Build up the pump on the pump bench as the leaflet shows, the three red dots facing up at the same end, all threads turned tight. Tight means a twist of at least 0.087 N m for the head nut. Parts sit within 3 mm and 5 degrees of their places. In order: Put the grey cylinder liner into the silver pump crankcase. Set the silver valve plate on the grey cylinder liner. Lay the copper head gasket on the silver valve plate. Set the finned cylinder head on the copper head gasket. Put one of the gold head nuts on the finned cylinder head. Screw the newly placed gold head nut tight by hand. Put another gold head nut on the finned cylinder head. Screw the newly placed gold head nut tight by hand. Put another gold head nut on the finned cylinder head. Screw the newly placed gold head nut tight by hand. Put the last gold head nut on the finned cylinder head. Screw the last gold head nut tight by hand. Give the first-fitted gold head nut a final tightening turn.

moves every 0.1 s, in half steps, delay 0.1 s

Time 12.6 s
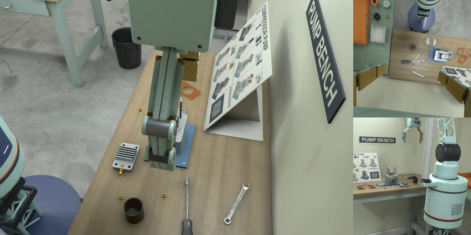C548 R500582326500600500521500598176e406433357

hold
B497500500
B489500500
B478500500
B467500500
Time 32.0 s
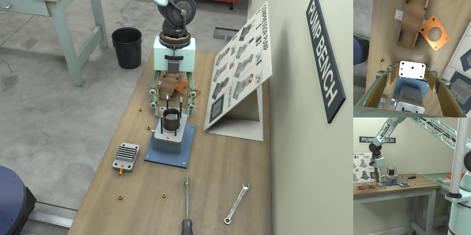C548 R498673419498598483600502496090e416508418

R500398500
R502392499
R499388496501498504500
R498388492501492502500
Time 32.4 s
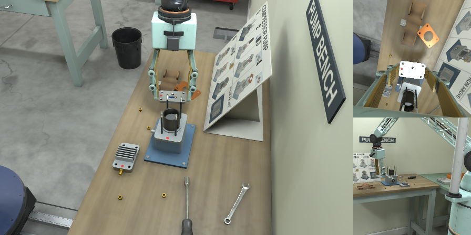C548 R498651419499599483600500496090e409496417

R500400477502472501500
R500414463505452503500
R500438454505442503500
R499460452507440502500
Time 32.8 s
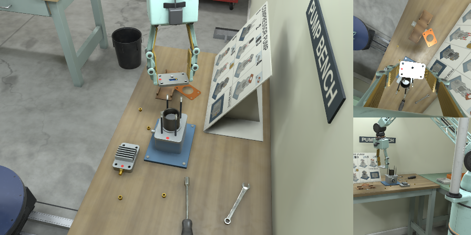C548 R498630413503599486597500523090e400482412

R499478452505440505500
R499484452505440505500
R500490454505438505500
R499490451505438505500
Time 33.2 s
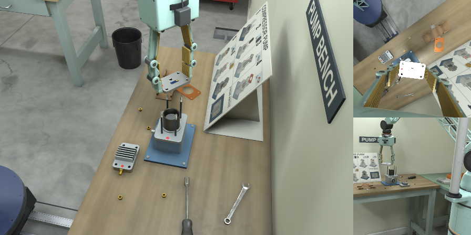C548 R498626402505600493576501565090e396475402

R499496451505440505500
R499502451504440505500
R498514457504446505500
R499530467501458504500
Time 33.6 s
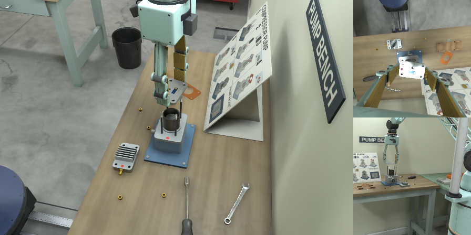C548 R498625392504600499538500593090e396475393

R500530479499474502500
R500516494498490501500
hold
R498498501500500500500
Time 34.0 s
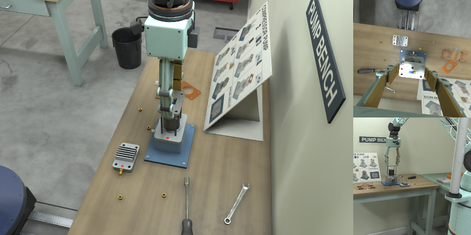C548 R498630388502600500522500598090e399478390

hold
hold
R500498500500498500500
hold
